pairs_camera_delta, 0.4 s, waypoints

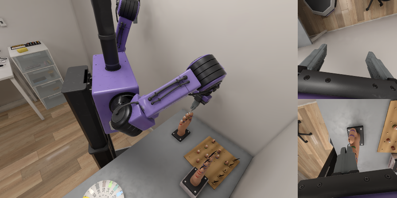R 277 51 851, -26 71 65, 64 63 -43, 2. L -106 -552 954, -1 75 66, -28 -64 72, 94. Base. Camera 816, 1 -75 -66

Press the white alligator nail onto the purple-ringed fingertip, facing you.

R: position x=+1 y=+18 z=+16 grip=-2 | L: position x=+0 y=+0 z=+0 | base forward=+0 left=+0 turn_left=+0.0
